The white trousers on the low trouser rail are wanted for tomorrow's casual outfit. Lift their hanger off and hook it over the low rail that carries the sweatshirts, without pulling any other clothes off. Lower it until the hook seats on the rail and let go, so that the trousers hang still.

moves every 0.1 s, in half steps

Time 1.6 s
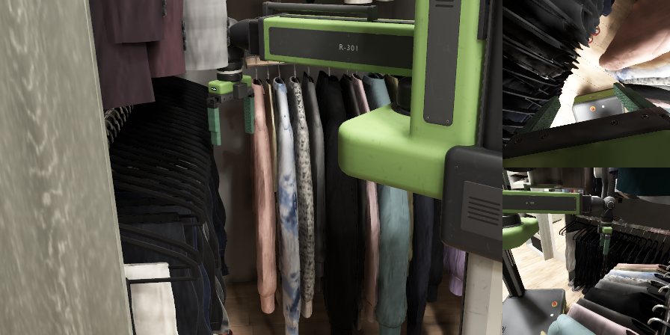C521 R480620627500600500569500572110e499553610

hold
R500506500
R500520500e500520500
R500538500e500538500
R500556500e500550500
R500564500e500556500
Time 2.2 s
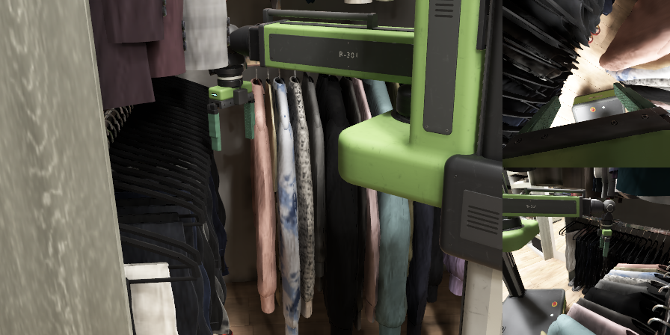C521 R480625627500600500569500572110e499558610

R500564500e500558500
R500554500e500554500
hold
hold
hold
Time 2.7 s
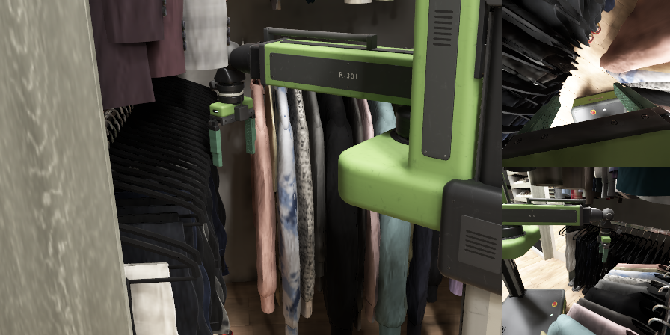C521 R480634627500600500569500572110e499567610

hold
R500500488499502496460
R500500474499502494460
R503500452498504488460
R508498432497506481460
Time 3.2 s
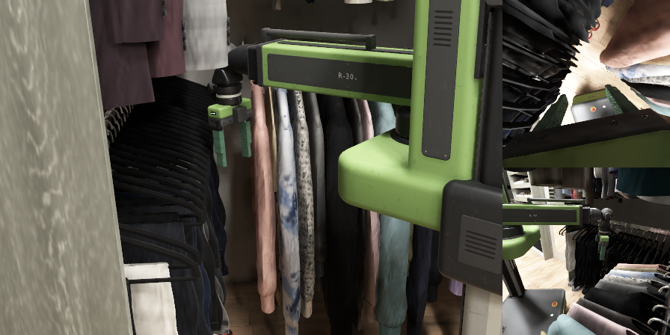C521 R480634622504600499570497571070e497567608

R511496409498508473460
R511492393500510470467
R505488381507510469500
R495486380511510469500
R484484385516508474500
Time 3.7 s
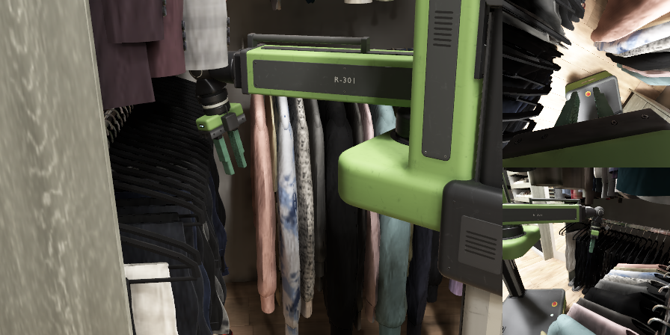C521 R481632600525597502573480565030e488567589

R476484387519506479500
R474484389521504483500
R478484386520500485500
R483482382518494486500
R487482379516490486500
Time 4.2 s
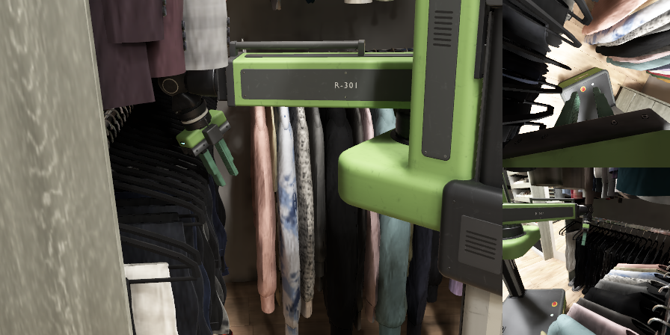C521 R477629576536592517569462561030e478567563

R489484377514484488500
R490486375510480489500
R490488371507474493500
R491492369505470495500
R491494369505466497500
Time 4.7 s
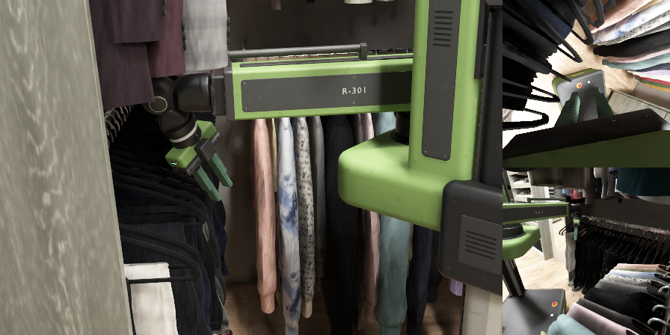C521 R475626553538588529558453567030e474567534

R491498367502464500500
R489502367500462502500
R491506365497462506500
R491508365495460505500
R495510364495460507500
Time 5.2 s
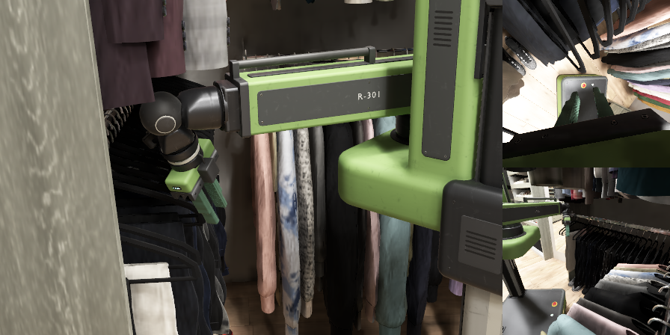C521 R473626523526588540537453580030e479567506

R499510366493460507500
R504510373493462509500
R506510388493468507500
R506508404493472507500
R505508426493478505500
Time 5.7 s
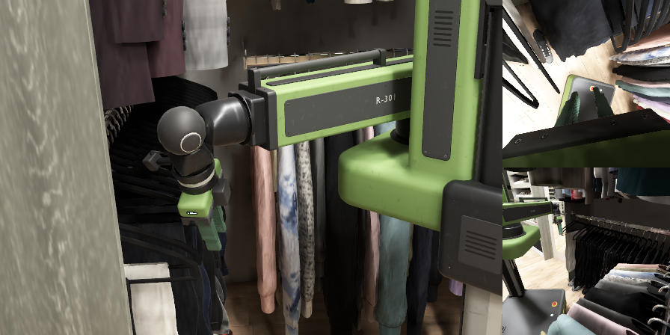C521 R474628499511590542519457588030e487567485

R504506446495484503500
R503504468
R502502484498496500500
hold
hold
hold
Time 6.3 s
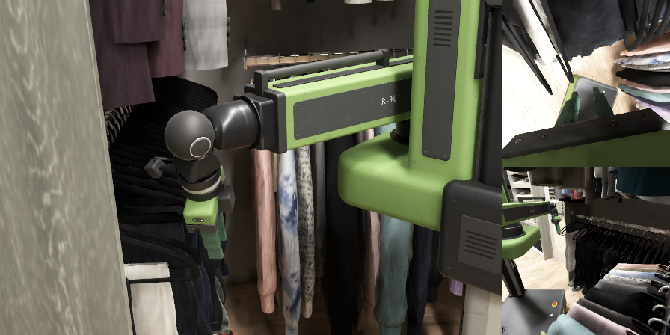C521 R475628493508591541514459590030e490567480

R490502501498498502500
R477506503495496505500
R463510503491494509500
R449512503486492512500
R433514500484488516500
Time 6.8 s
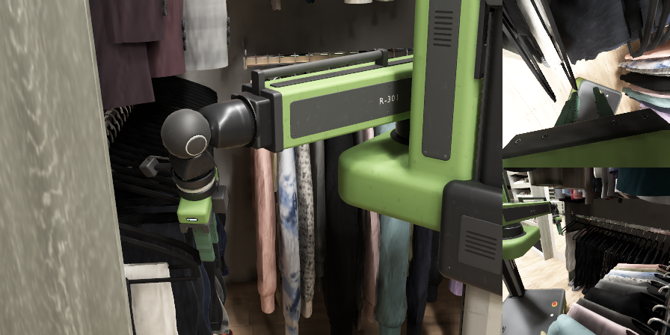C521 R470630494504593537513463592030e488567482

R419514498481484521500
R407508501484484528500
R401500502487484534500
R398490506495486538500
R402480506500488540500
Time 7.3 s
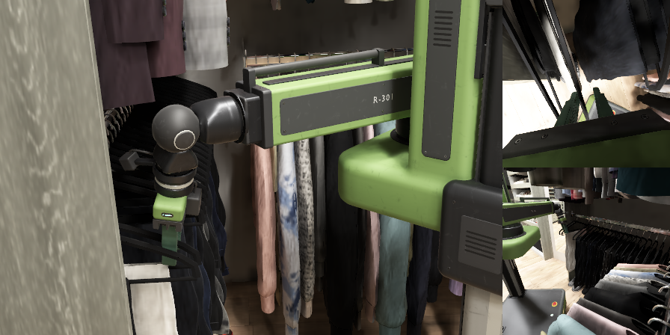C521 R451631494483595526509475596030e485567488

R410474507504490539500
R420470507507492537500
R431470504505492533500
R441470504504492529500
R455476502505494523500
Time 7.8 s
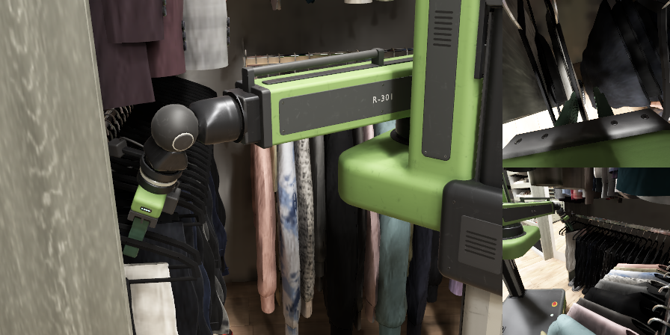C521 R435626495459587527509474596030e485567488

R467480501504496517500
R480488501503498510500
R490492501
hold
R500498500500500502470
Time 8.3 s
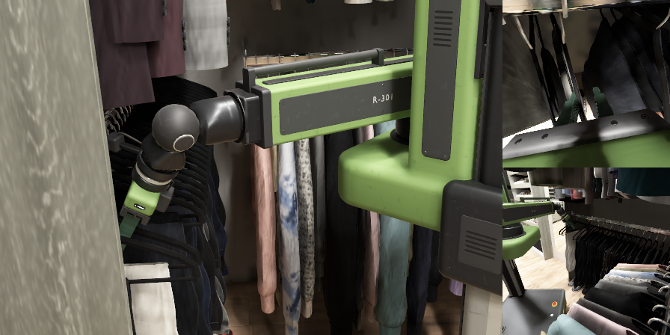C521 R431623495452583528510473596030e485567488

hold
hold
hold
hold
hold
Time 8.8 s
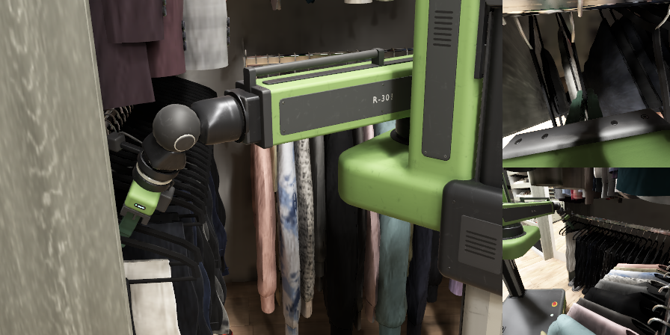C521 R431623495452583528510474596008e485567488

hold
hold
hold
hold
hold
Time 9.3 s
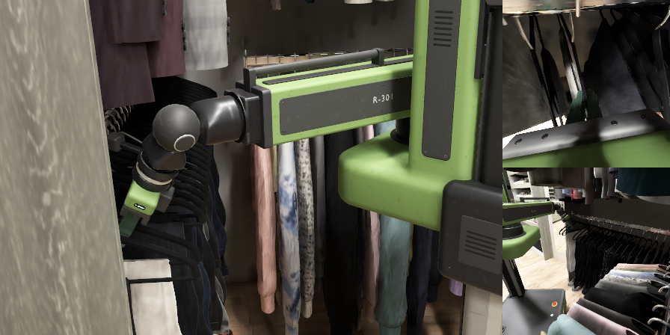C521 R431623495452583528510474596007e485567488

hold
R498500502
R495496507502500502500
R492490513505502505500
R487482520509504509500
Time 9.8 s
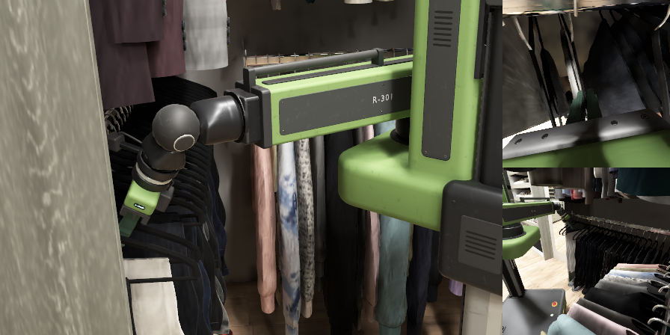C521 R430623496452583529510473596006e485567488

R482474524512504514500
R478468525512504518500
R474464525514502518500
R468464524509498520500
R463468521505496519500
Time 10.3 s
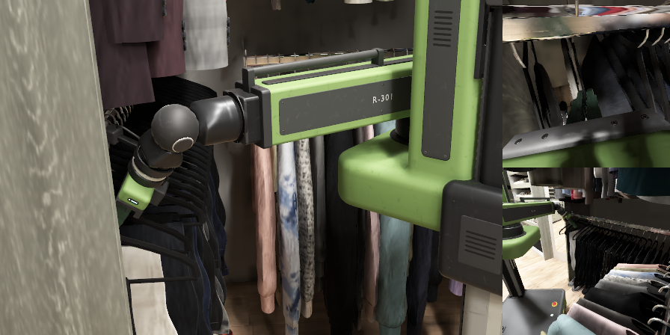C521 R426618500446576535514467593006e485567488

R460478514498494516500
R460488508490492513500
R467500501485492508500
R478508499481492503500
R489516494478492499500
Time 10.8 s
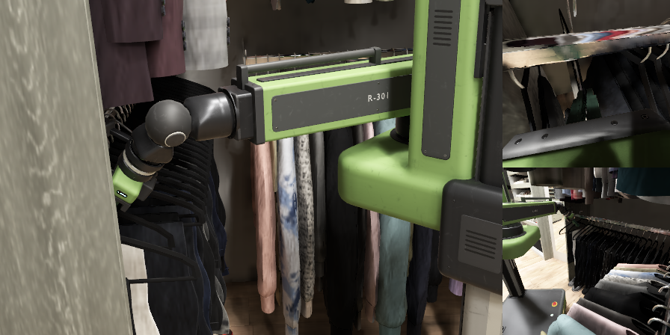C521 R418617503439574528512473596006e482567494

R497518490477494495500
R506522489477496491500
R514526488477496489500
R524528489478498483500
R534530491479500479500
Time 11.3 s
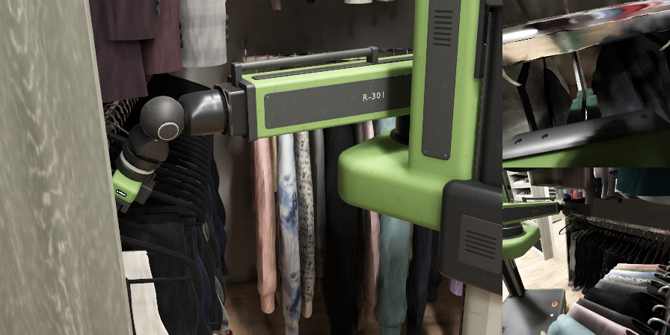C521 R420622501446583514507487599006e480567500

R548532489483506475500
R560532488490510472500
R577528485500516472500
R589522483508520473500
R600512482514526476500
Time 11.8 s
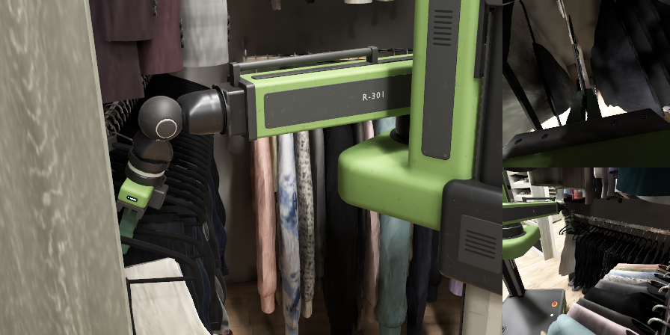C521 R430629498462592512511492599006e479567498

R606506483519530479500
R608500481521534483500
R608496479520536485500
R607492473520538487500
R606490465518540488500
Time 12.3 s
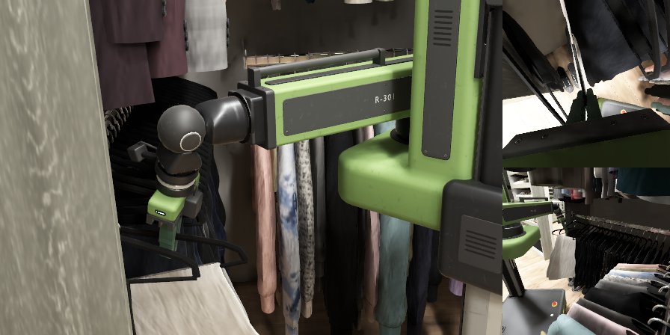C521 R454629494481593532534476591006e488567485

R602490454513542492500
R595492445509544495500
R582496437502544498500
R571500431500544500500
R556502435498544500500
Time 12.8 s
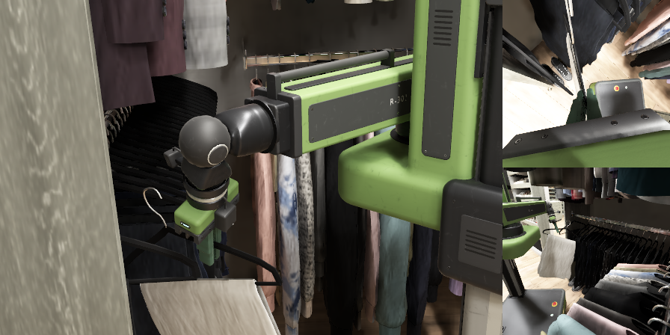C521 R473628483495591540559470575006e495567471

R547502442496542499500
R535502455496536499500
R527502468496530501500
R519502479498524500500
R512502486500518500500
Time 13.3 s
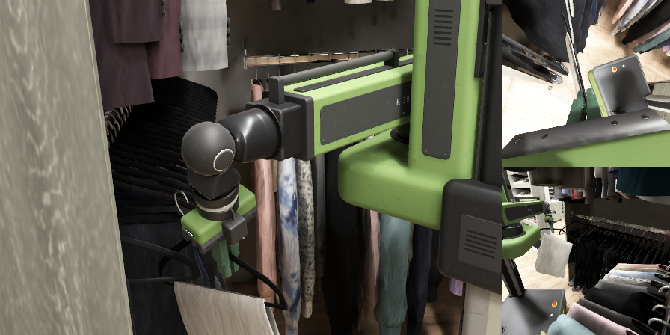C521 R480629474504592538576472559005e496567464

R507500493
hold
hold
hold
hold
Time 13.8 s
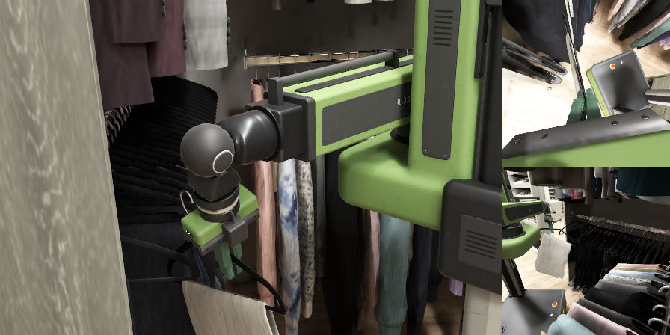C521 R481629473506592538579472554005e495567463

R500500500498500500500
hold
hold
hold
hold
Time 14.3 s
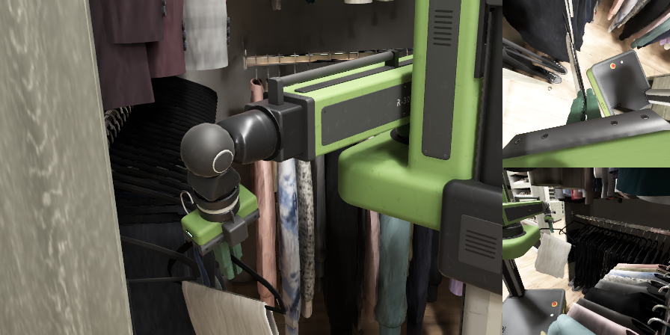C521 R481629473506592538579472554005e495567464

hold
hold
hold
R502500498498504500500
R505500497498510500500
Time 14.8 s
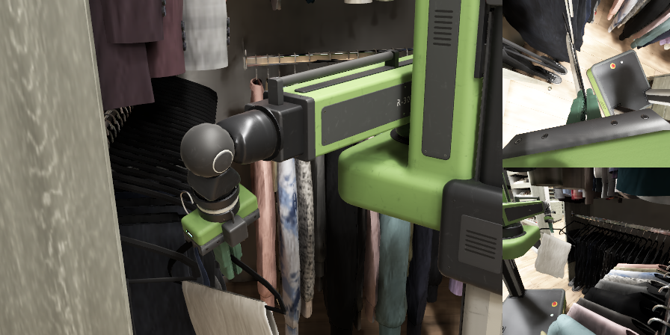C521 R481629473506592538579472554005e495567464

R508500497498518498500
R512500500498524498500
R513498508500530498500
R510498518502536500500
R507496533502542498500
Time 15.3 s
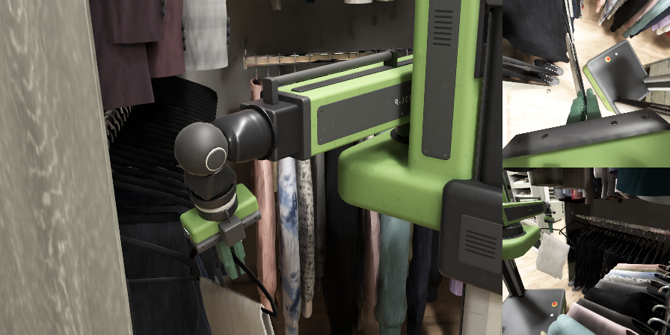C521 R483629473513592536588472539005e493567465

R501496551504546499500
R493494574504546499500
R487494593506544499500
R482494611508538499500
R479494618506532499500
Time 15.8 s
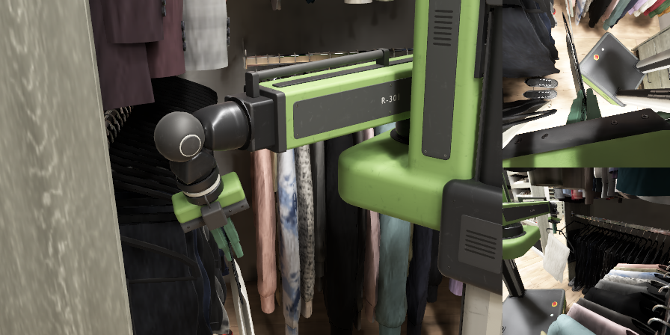C521 R482628489526591533595470509005e486567480

R476494624506524499500
R476494626504518499500
R476494628505512497500
R477494630
R481492633505502497500
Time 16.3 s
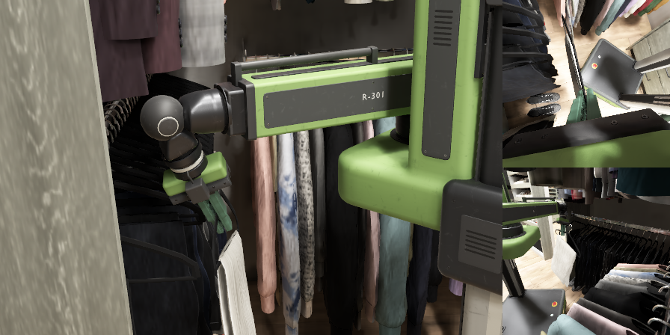C521 R477627511531590530595469496006e479567502

R483492631507500495500
R487492630503500494500
R489492630503500494500
R493494630503500494500
R495494631503500494500
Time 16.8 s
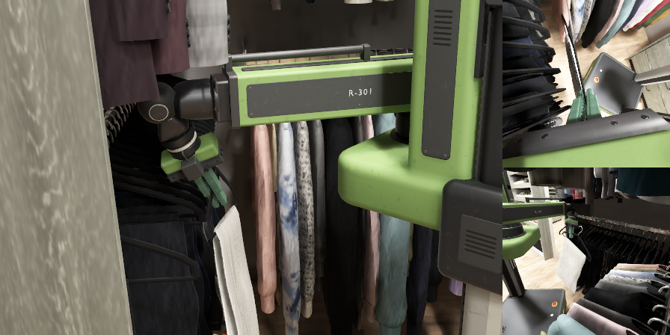C521 R474626541535588532593465494005e475567523

R499494631
R501494632503498496500
R501494632503498496500
R499494631
R499496631
